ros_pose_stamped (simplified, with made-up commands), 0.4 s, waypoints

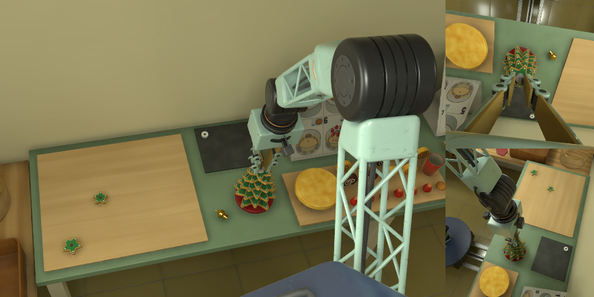R 716 -43 176, 12 0 -99, 0 100 0, 21. Base. Camera -92 374 1424, 57 -21 -80, -24 -97 8
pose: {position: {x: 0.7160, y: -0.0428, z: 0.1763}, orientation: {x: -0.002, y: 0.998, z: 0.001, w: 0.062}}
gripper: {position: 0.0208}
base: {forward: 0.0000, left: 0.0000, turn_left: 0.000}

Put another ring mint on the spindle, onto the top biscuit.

pose: {position: {x: 0.7160, y: -0.0428, z: 0.1747}, orientation: {x: -0.002, y: 0.998, z: 0.001, w: 0.062}}
gripper: {position: 0.0601}
base: {forward: -0.0001, left: 0.0000, turn_left: 0.000}
